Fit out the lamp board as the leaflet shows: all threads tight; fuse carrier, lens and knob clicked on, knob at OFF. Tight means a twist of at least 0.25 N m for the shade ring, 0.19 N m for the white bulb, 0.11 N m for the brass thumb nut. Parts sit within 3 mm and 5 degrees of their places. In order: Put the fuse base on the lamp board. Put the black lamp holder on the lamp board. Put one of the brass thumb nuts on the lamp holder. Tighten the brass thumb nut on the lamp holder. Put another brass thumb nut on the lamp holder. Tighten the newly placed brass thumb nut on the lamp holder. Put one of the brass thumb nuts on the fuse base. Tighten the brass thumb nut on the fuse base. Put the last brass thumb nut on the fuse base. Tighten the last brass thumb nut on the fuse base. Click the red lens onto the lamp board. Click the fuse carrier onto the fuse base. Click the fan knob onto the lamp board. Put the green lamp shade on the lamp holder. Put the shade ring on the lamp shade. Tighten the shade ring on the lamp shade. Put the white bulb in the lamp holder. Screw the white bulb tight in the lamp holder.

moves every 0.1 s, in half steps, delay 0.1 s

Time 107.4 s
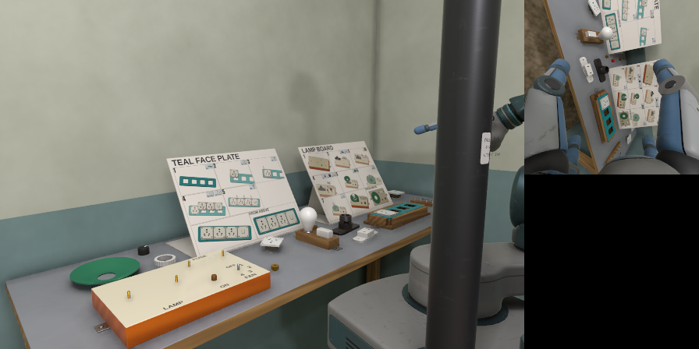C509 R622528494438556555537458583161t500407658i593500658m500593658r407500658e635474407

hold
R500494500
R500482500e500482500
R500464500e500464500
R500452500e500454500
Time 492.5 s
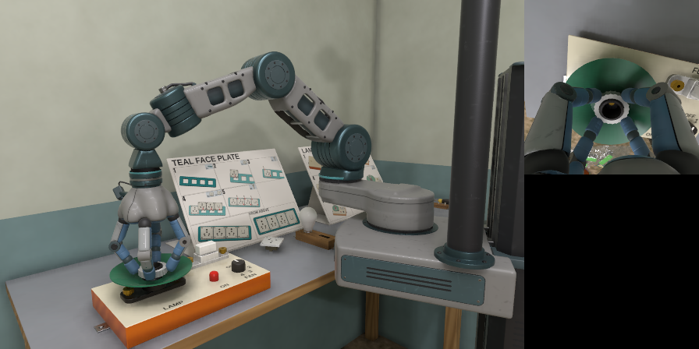C509 R445571418501600500599499514049t500466657i534500657m500534657r466500657e503479451

R498500498500596500500
R498500498500610500500
R500500500500616500500e502502502
R500500500500618500500
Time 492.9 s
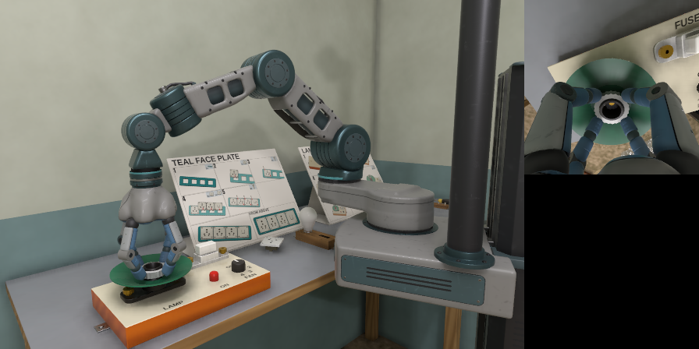C509 R445571418500600500587500451049t500466657i534500657m500534657r466500657e503478451

R498500500500618500500
R498500498500618500500
R500500498500618500500
R500500500500618500500e500502500
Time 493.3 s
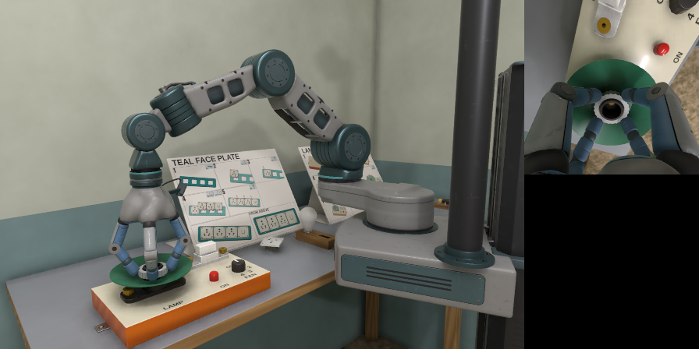C509 R445571418500600500519500402049t500466657i534500657m500534657r466500657e503478451

R498500498500620500500
R498500500500620500500
R498500498500618500500
R498500498498618500500
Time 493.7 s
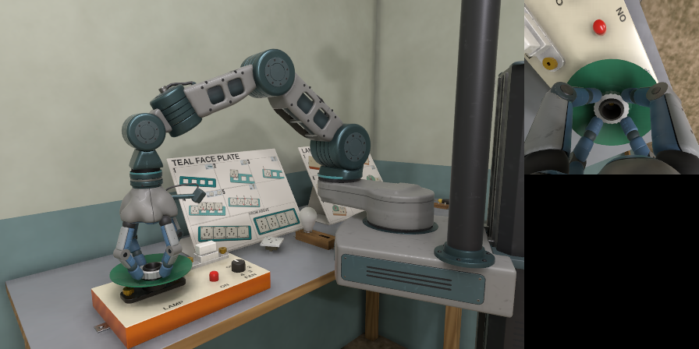C509 R445572418500600500436500423049t500466657i534500657m500534657r466500657e503478450

R498500500498618502500e502502502
R498500500500618500500
R498500498500618500500
R498500498500618500500
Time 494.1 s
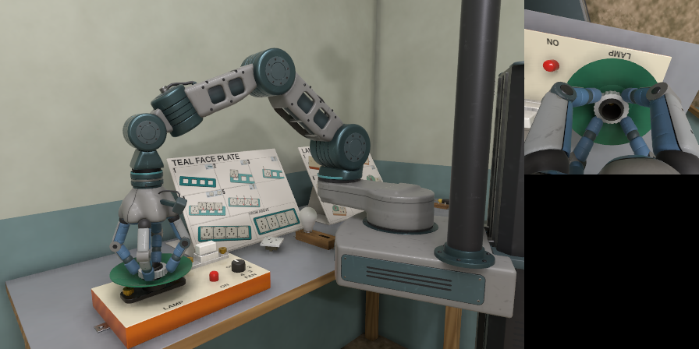C509 R445572418499600500400499500049t500466657i534500657m500534657r466500657e503478450

R500500500498618500500
R498500500498618500500
R498500500500618500500e500500500
R498500500500620500500
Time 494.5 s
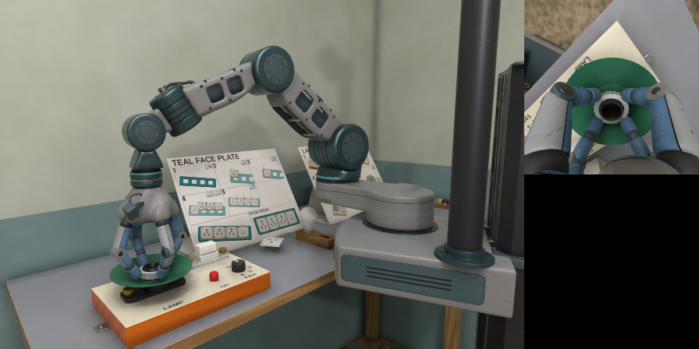C509 R445572418500600500436500577049t500466657i534500657m500534657r466500657e503477450

R500500500498620502500
R500500500498618502500t500508498r515499494
R498500498500618500500e498506500
R498500498500610500500
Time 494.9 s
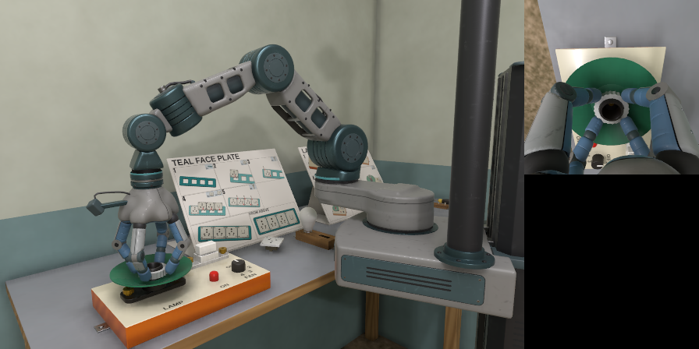C509 R445572418499600500519500598049t500466657i534500657m500534657r466500657e503476450

R498500500500570500500
R498500500500526500500t500507498i487499495m500486495r514499495
Rt500506498i488499495m500487495r513499495
Ri488499496r513499496
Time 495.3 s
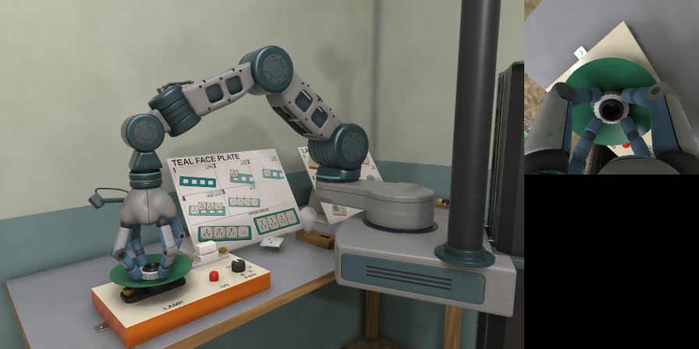C509 R445572418500600501566499575049t500466657i534500657m500534657r466500657e502477450

Rt500504499i491499497m500490497r509499497
Rt500502500i497500499m500497499r503500499
Rt500499500i501500500m500501500r499500500
Rt500497500i503500500m500503500r497500500
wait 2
R502500500500494500500
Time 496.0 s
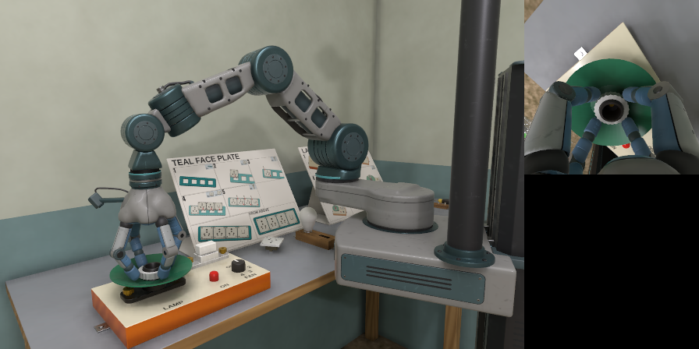C509 R445572418500600500566500575056t500463657i537500657m500537657r462500657e502477450

R502502500500466500500
R502502498500434500500i501500500m500501500
R500502498500406500500t500499500
R500500500500390500500
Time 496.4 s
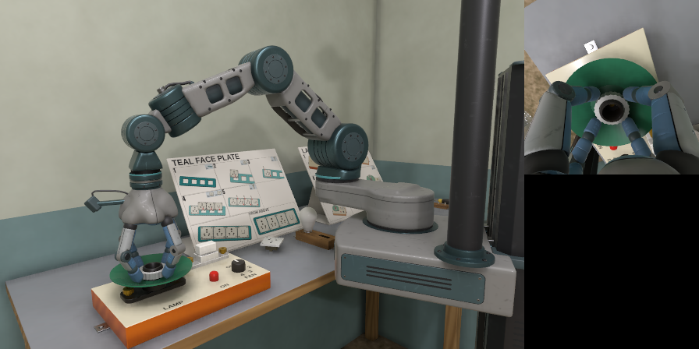C509 R445572418500600500538500593057t500462657i538500657m500538657r462500657e503477450

R500500502500382500500i501500500r499500500
R500498500500382500500e504504504
R500500500500382500500
R500500500500382500500m500501500
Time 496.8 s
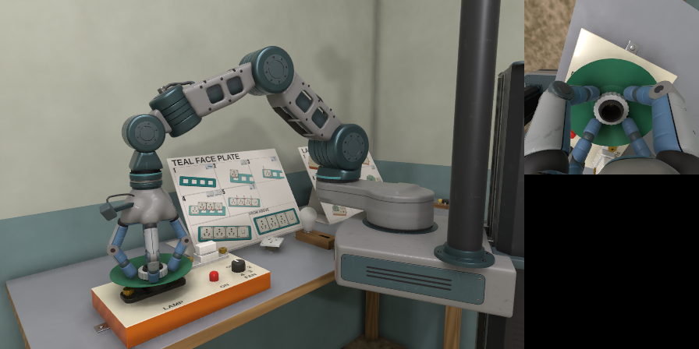C509 R445572418499600500454500589058t500461657i539500657m500538657r462500657e503477450

R500500500500382500500
R500500500500382500500t500499500
R500500502500382500500e500508504
R500500502502382500500
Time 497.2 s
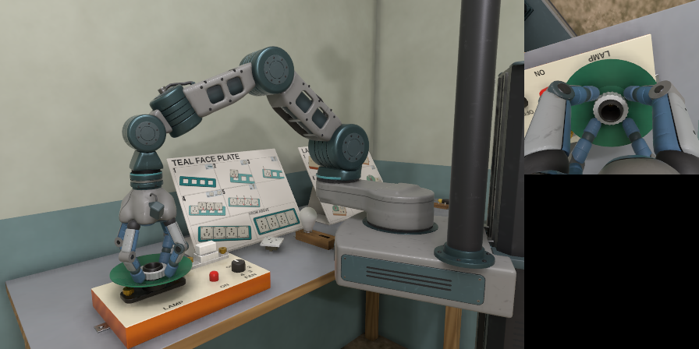C509 R445572418499600500405500532059t500461657i539500657m500539657r461500657e503477450

R500498500502382500500
R500500498502382500500
R500500500500382500500
R500500500500382500500e502504502
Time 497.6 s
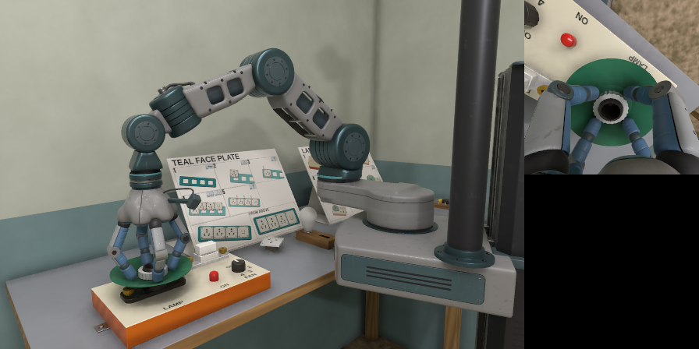C509 R445572418500600500421500438060t500460657i539500657m500539657r461500657e503478450

R500500500500384500500
R502500500502382500500
R500498500502382500500
R500500500500382500500e500506502
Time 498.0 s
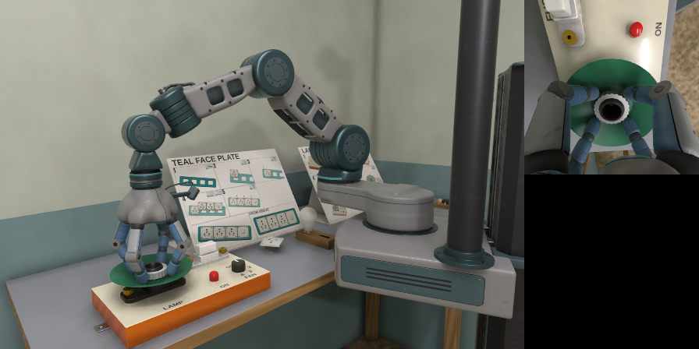C509 R445572418500600500497500400060t500460657i539500657m500539657r461500657e503478450

R500500500500382500500
R500500502500382502500
R500500498500382502500
R500500498500382500500
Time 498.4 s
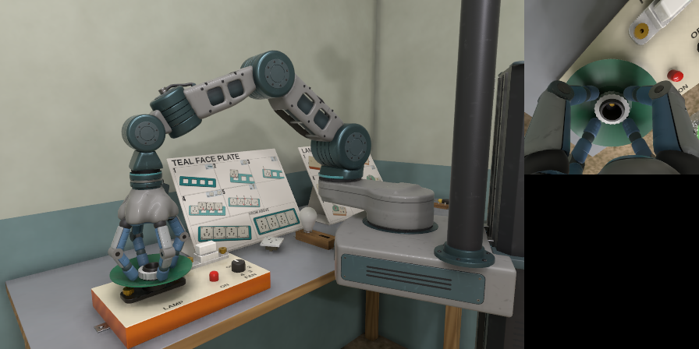C509 R445572418500600500575500434060t500460657i539500657m500539657r461500657e503479451

R500500500500382500500e500508502
R500500500500390500500
R502498502500432500500
R500500500500476500500
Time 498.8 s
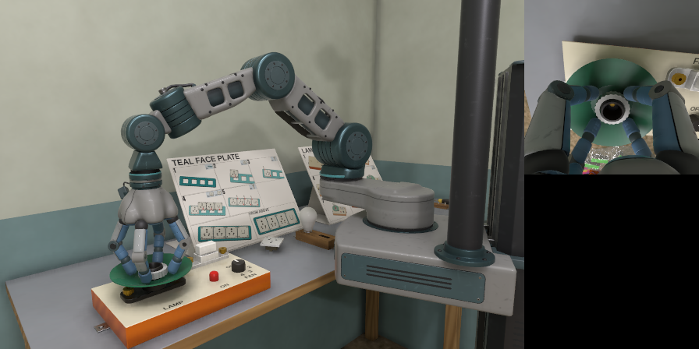C509 R445572418500600500600500503060t500460657i539500657m500539657r461500657e503480451

hold
hold
Rt500504500i496500500m500495500r504500500
hold
Rt500501500i499500500m500499500r500500501
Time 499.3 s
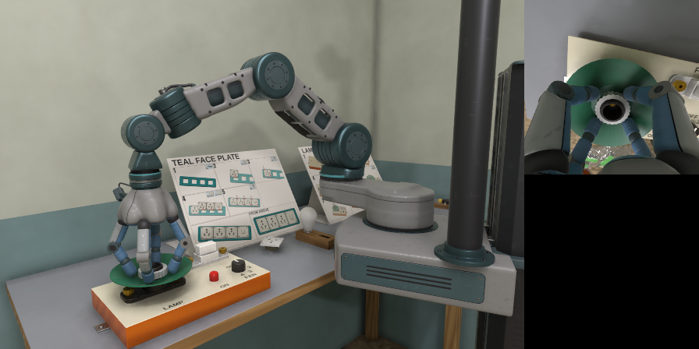C509 R445572418500600500599500513056t500462657i537500657m500537657r463500657e503480451

Rt500505498i491500497m500491497r508500497
Rt500512496i480500493m500480492r519500493
Rt500518492i471500487m500470486r529500487
R500498500500504502500t500517493i471500487m500470486
R500498500500532502500t500515494i473500488m500472488r526500488
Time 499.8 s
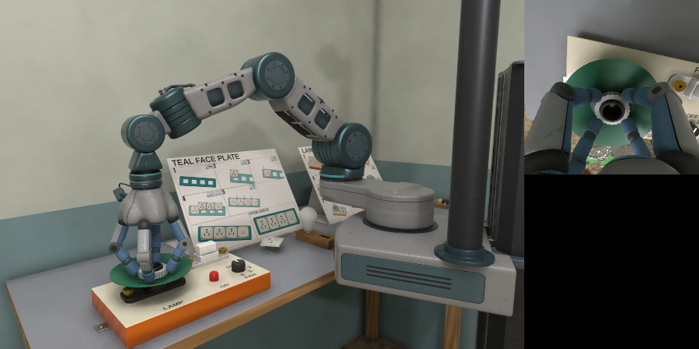C509 R445572418500600500599500513049t500467656i534500656m500535657r467500656e503480451

R500498500500566500500m500473488r525500489
R500498500500594500500t500514495
R500498500500610500500i474500489
R500498502500618500500e502500502
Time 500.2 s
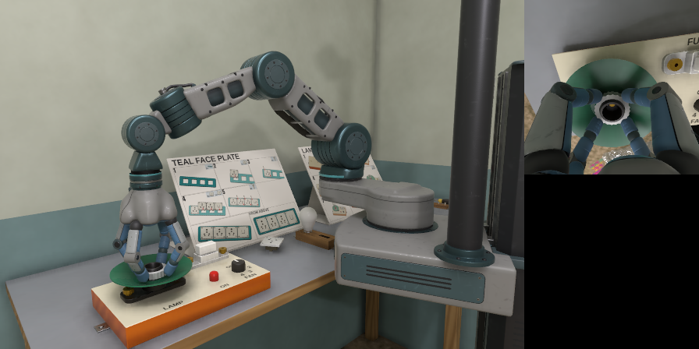C509 R445572418500600500596500471049t500467656i534500656m500534656r467500656e503479451

R500498502500620500500i475500489m500474489r524500490
R500498502500618500500
R500498500500618500500
R500498500500618500500t500513495m500475489r523500490e502500502
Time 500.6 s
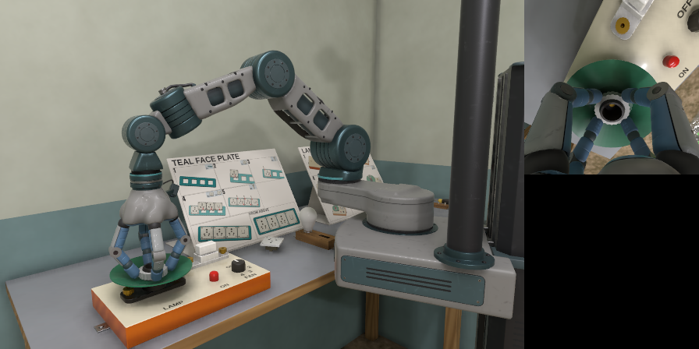C509 R445572418500600500548500413049t500467656i534500656m500534656r467500656e503479451

R500498500500618500500
R500498500498618500500i476500490
R500498500498620500500
R502498500500620500500i475500489
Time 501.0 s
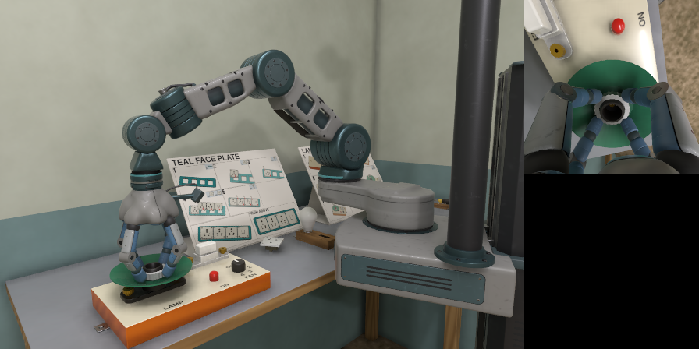C509 R445572418500600500454500411049t500467656i534500656m500534656r467500656e503478451

R502498500500618500500e504502502
R500498500500618500500
R502498500500618500500
R500498500500618500500
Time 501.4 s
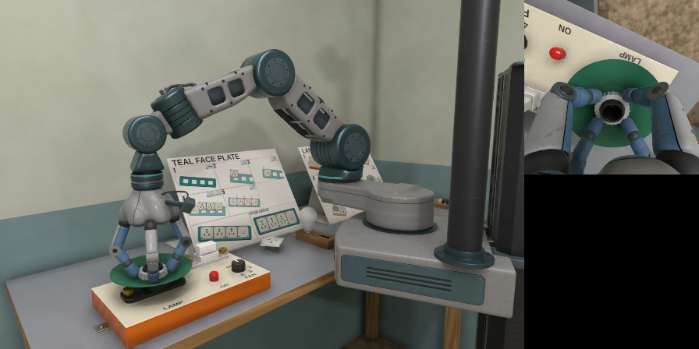C509 R446573418500600500402500479049t500467656i534500656m500534656r467500656e503478450

R500498500498618500500
R500498500498618500500
R500498500500618500500e502500502
R500498498500620500500
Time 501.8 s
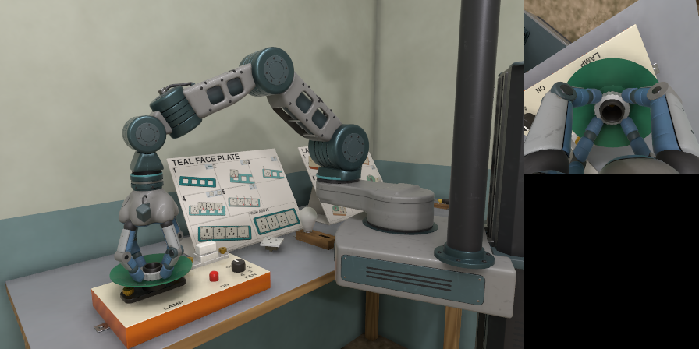C509 R446573418500600500415500553049t500467656i534500656m500534656r467500656e503477450

R500498500500620502500
R500498500500618500500
R500498500500618500500
R500498500500618500500e500500500
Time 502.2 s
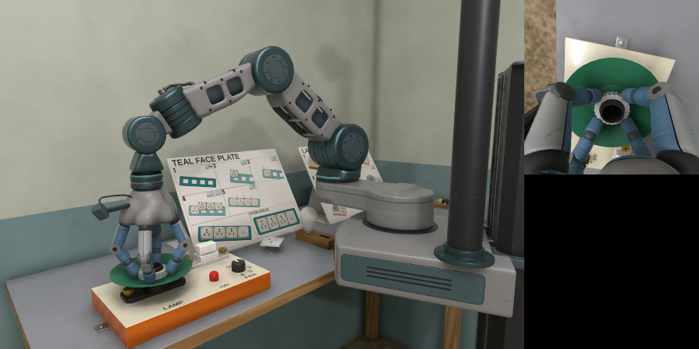C509 R445573418500600500498500600049t500467656i534500656m500534656r467500656e503477450

R500498500500610502500
R500498500500570502500
R500498500500526500500
hold
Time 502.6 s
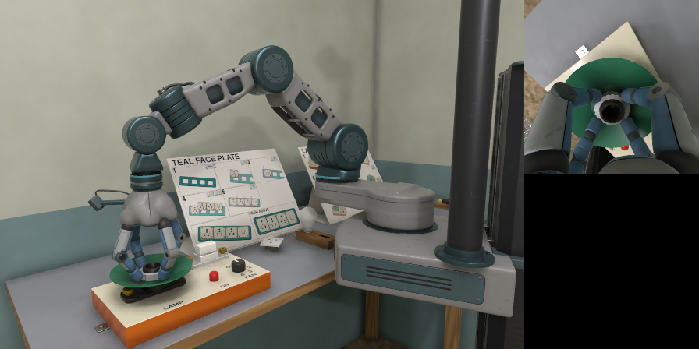C509 R445573418500600500566500575049t500467656i534500656m500534656r467500656e503476449

hold
Rt500510497i481501493m500481493r518501493
Rt500503499i493500498m500493498r506500498
Rt500499500i501500500m500501500r499500500
Rt500498500i502500500m500502500r498500500
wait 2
R500500500500494500500
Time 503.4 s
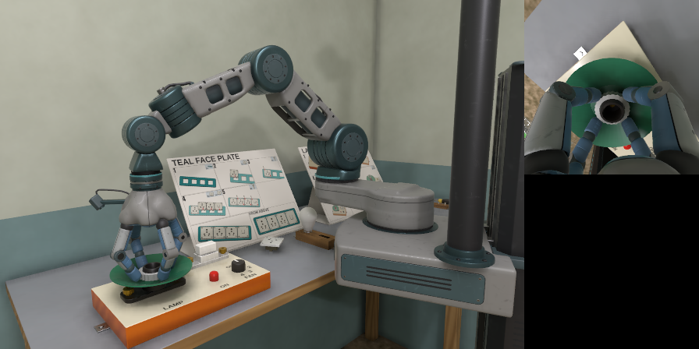C509 R445573418500600500567500574054t500465656i537500657m500537657r464500657e502476449

R500500500500466500500
R500498502500434500500
R500498502500406500500
R500500500500390500500e502508504
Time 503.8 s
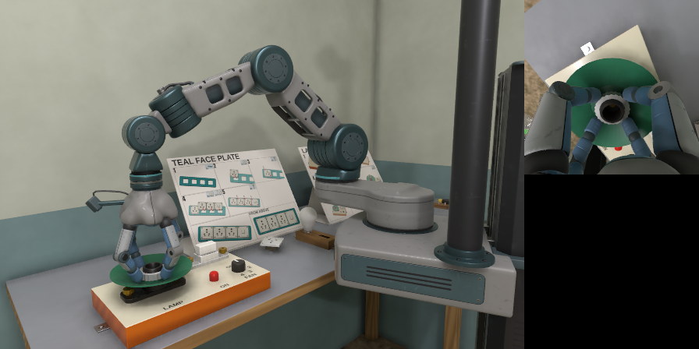C509 R445572418500600500546500589054t500464656i537500657m500537657r464500656e503476449

R500500500500382500500t500501500
R500500500500380500500
R498500500500382500500
R500500500500382500500
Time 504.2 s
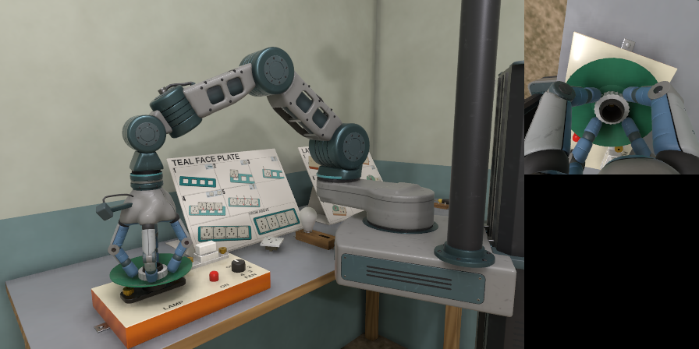C509 R445572418500600500464500593054t500465656i537500657m500537657r464500656e503477450

R500500502500382500500
R498500500500382500500r502500500e502510504
R498500500502382500500t500501499
R500500500500382500500r502500499
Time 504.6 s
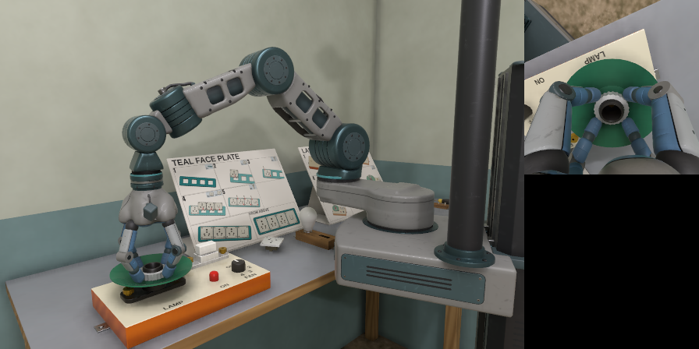C509 R445572418500600500409500542054t500464656i537500657m500537657r463500657e503478450

R500500500500382500500r503500499
R500500500500382500500
R500500500502382500500t500502499
R500500500502382500500
